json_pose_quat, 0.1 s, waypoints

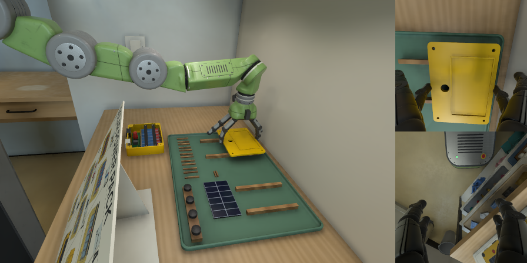R 378 -90 864, 0 0 -100, 0 100 0, 126, tips 18 -74 147, 18 74 147, -18 74 147, -18 -74 147. L 437 711 840, -6 6 -100, 64 77 0, 126, tips 18 98 131, 18 -104 128, -18 -66 146, -18 71 145. Base. Camera 736 78 1237, -53 69 -49, 78 63 5
{"right": {"position": [0.378, -0.090, 0.864], "rotation": [0.001, 0.000, -1.000, 0.001], "gripper": 0.126, "thumb": [0.018, -0.074, 0.147], "index": [0.018, 0.074, 0.147], "middle": [-0.018, 0.074, 0.147], "ring": [-0.018, -0.074, 0.147]}, "left": {"position": [0.437, 0.711, 0.840], "rotation": [0.040, -0.342, -0.939, -0.016], "gripper": 0.126, "thumb": [0.018, 0.098, 0.131], "index": [0.018, -0.104, 0.128], "middle": [-0.018, -0.066, 0.146], "ring": [-0.018, 0.071, 0.145]}, "base": [0.000, 0.000, 0.000]}

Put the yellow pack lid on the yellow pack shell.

{"right": {"rotation": [0.000, 0.000, -1.000, 0.000]}, "left": {"position": [0.396, 0.687, 0.874], "rotation": [0.040, -0.342, -0.939, -0.014], "gripper": 0.125, "thumb": [0.018, 0.098, 0.132], "middle": [-0.018, -0.051, 0.149], "ring": [-0.018, 0.057, 0.148]}}
